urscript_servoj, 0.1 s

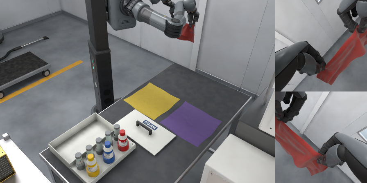R joints 38 78 -41 131 63 -57 30, 534 -168 249, 3 0 -100, 83 56 2, 0, tips 15 40 124, 24 53 125, 6 50 126, -14 43 56. L joints 67 39 -70 129 40 -106 104, 470 -20 256, 0 0 -100, -99 -17 0, 0, tips 15 -44 123, 24 -51 124, 6 -51 125, -14 -43 56. Torso joints 730. Base. Camera -493 -1628 1039, 30 72 -63, 92 -39 0
servoj([0.6639, 1.3534, -0.7190, 2.2790, 1.0996, -0.9895, 0.5218]) # right
rq_move(255) # right
set_thumb([0.015, 0.040, 0.124]) # right
set_index([0.024, 0.053, 0.125]) # right
set_middle([0.006, 0.050, 0.126]) # right
set_ring([-0.014, 0.043, 0.056]) # right
servoj([1.1676, 0.6739, -1.2184, 2.2482, 0.7031, -1.8501, 1.8114]) # left
rq_move(255) # left
set_thumb([0.015, -0.044, 0.123]) # left
set_index([0.024, -0.051, 0.124]) # left
set_middle([0.006, -0.051, 0.125]) # left
set_ring([-0.014, -0.043, 0.056]) # left
set_torso([0.730])
set_base([0.000, 0.000, 0.0000])

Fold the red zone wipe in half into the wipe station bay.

servoj([0.6621, 1.3558, -0.7176, 2.2807, 1.1000, -0.9873, 0.5213]) # right
set_thumb([0.021, 0.075, 0.107]) # right
set_index([0.023, 0.035, 0.117]) # right
set_middle([0.006, 0.032, 0.115]) # right
set_ring([-0.013, 0.043, 0.056]) # right
servoj([1.1683, 0.6723, -1.2192, 2.2483, 0.7028, -1.8528, 1.8134]) # left
set_thumb([0.022, -0.074, 0.107]) # left
set_index([0.023, -0.038, 0.117]) # left
set_middle([0.006, -0.035, 0.116]) # left
set_ring([-0.013, -0.043, 0.056]) # left
set_base([0.000, 0.000, 0.1104])
